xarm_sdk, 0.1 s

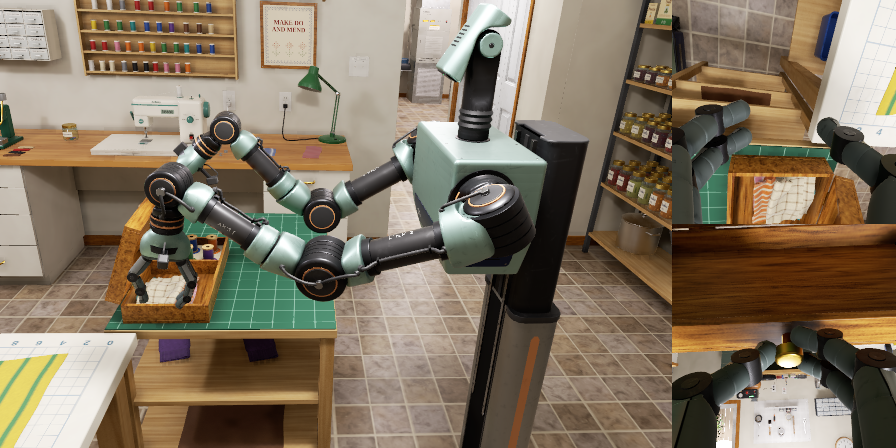R 750 -240 1124, 73 1 -68, -1 100 0, 11, tips 0 -13 144, 12 13 146, -12 17 146. L 669 117 1031, 14 0 -99, 98 10 14, 50, tips 0 34 145, 12 -33 146, -12 -33 146. Base. Camera 410 1027 1582, -8 -92 -40, -100 7 3
right.set_servo_cartesian([749.7, -239.8, 1124.0, 179.8, 46.9, -179.3])
right.set_gripper_position(76)
right.move_thumb(0.0, -13.4, 144.2)
right.move_index(11.5, 13.1, 145.7)
right.move_middle(-11.5, 17.0, 146.2)
left.set_servo_cartesian([669.0, 116.8, 1031.2, 171.8, 0.6, 95.7])
left.set_gripper_position(337)
left.move_thumb(0.0, 34.2, 145.4)
left.move_index(11.5, -33.3, 146.3)
left.move_middle(-11.5, -32.6, 146.5)
base.move(0.0, 0.0, 0.0)

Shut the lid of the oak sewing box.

right.set_servo_cartesian([749.9, -240.3, 1123.5, 179.9, 47.0, -179.3])
right.set_gripper_position(0)
right.move_thumb(0.0, -1.5, 139.4)
right.move_index(11.5, 3.1, 142.7)
right.move_middle(-11.5, 3.8, 141.5)
left.set_servo_cartesian([669.0, 116.6, 1031.3, 171.8, 0.6, 95.7])
left.set_gripper_position(340)
left.move_thumb(0.0, 34.0, 145.4)
left.move_index(11.5, -33.4, 146.3)
left.move_middle(-11.5, -32.7, 146.4)
base.move(0.0, -0.1, 0.0)
